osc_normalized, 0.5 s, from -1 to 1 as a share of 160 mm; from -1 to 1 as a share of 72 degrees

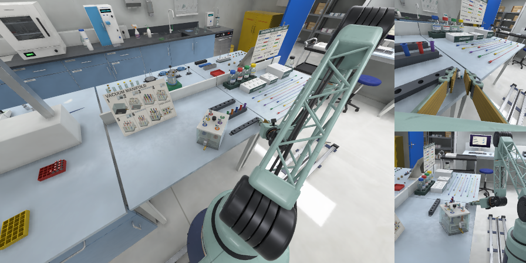R 395 -652 32, 66 -63 -41, -69 -72 0, 26. Base. Head -33 48. Camera 47 167 727, 57 -36 -74, -54 -84 0

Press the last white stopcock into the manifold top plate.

[0.018, -0.019, -0.014, -0.001, -0.002, 0.001, 1.00, 0.000, 0.000, 0.000, 0.000, 0.000]
